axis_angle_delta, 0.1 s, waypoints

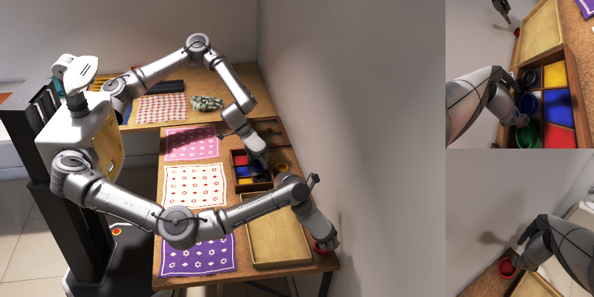R 877 -275 871, 29 18 -94, 53 -85 0, 17, tips 15 27 134, 17 73 135, 7 47 81, -11 43 71. L 666 126 836, 20 22 -96, -71 70 1, 38, tips 12 -13 134, 16 -87 136, 7 -47 80, -11 -44 71. Base. Camera 641 -988 1805, -8 78 -63, 100 8 -4

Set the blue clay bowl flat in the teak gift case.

right position: 0.0 0.0 0.0; rotation: -0.37 0.34 0.87 0.5; gripper: 1.8; thumb: 0.0 0.0 0.0; index: 0.0 0.0 0.0; middle: 0.0 0.0 0.0; ring: 0.0 -0.1 0.1
left position: 0.0 0.0 -0.7; rotation: -0.18 -0.36 0.92 0.5; gripper: 3.4; thumb: 0.0 -0.1 0.0; index: 0.0 0.3 0.0; middle: 0.0 0.0 0.0; ring: 0.0 0.1 0.0
